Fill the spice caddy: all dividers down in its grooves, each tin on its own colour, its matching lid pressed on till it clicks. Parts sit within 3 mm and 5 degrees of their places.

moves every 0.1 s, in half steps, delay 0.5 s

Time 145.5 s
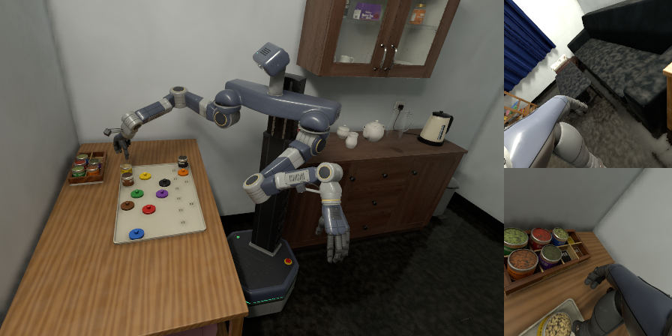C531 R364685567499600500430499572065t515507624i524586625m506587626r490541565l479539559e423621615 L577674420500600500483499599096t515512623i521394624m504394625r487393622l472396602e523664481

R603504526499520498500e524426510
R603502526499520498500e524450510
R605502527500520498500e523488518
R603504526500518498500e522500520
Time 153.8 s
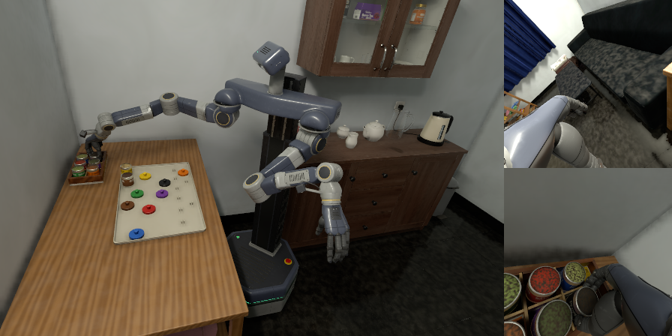C531 R322694571498600497415500553043t515516624i524574626m506575625r490543556l478542551e414626597 L577674420500600500483499599096t515512623i521394624m504394625r487393622l472396602e523663481

R504496501t500498500i500503500m500503500
R504484501t500497500i500504500m500504500
R504470501t500493500i500509500m500508500r500499502l500499501
R511460496t500492500i500510500m500509500r500497503l500498504
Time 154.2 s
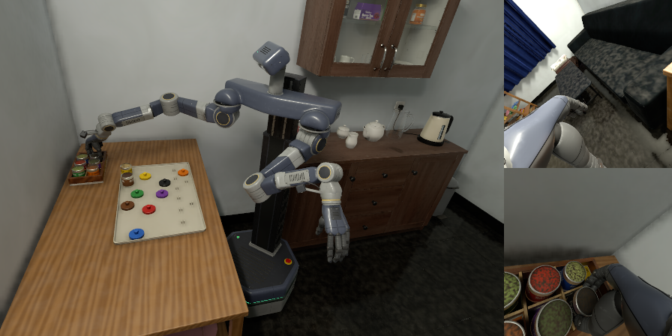C531 R321694571498600497415500553044t515516624i524574626m506575625r490543556l478542551e414627597 L577674420500600500483500599096t515512623i521394624m504394625r487393622l472396602e523663481

R525458491501500502500t500495500r500498506l500499503
R552466481503500505500r500499504l501499506e517464533
R576478475507500506500r500500503e520458536
R592490468509500506500r500500502l501499504e519466531
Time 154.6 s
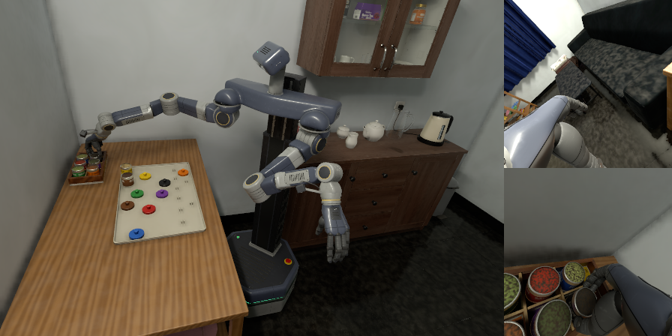C531 R322691571498600497415500553053t515511624i524579626m506580625r490543556l478541551e414625598 L577674420500600500483500599096t515512623i521394624m504394625r487393622l472396602e523663481

R597496465506500508500r500500502e517472525
R599500464506500508500r500500502
R599502464509500506500r500500502l500500501
R592506466507500506500r500500502e500490498
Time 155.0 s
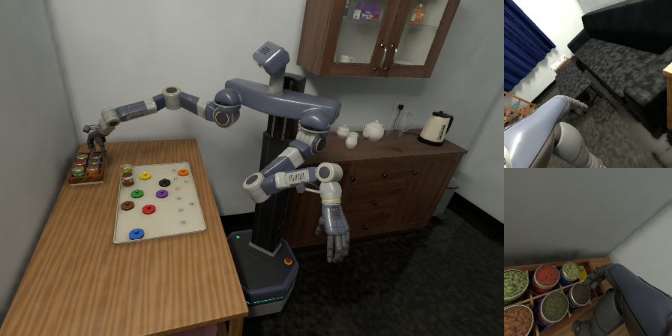C531 R332685567495600499415496553065t515506624i524587626m506586625r490541562l479540557e417618604 L577674420500600500483500599096t515512623i521394624m504394625r487393622l472396602e523663481

R581512470507500506500e495494488
R559520477e491504486
R536524486502500500500
R517516496
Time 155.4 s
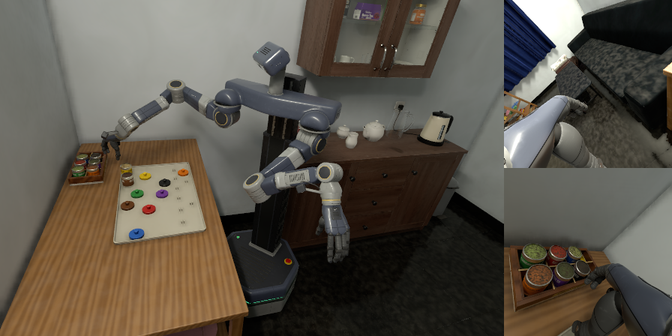C531 R352684560488599505416487552065t515506624i524587626m506587625r490540564l479539559e420613608 L577674420500600500483500599096t515512623i521394624m504394625r487393622l472396602e523663481

hold
R502498500
hold
hold
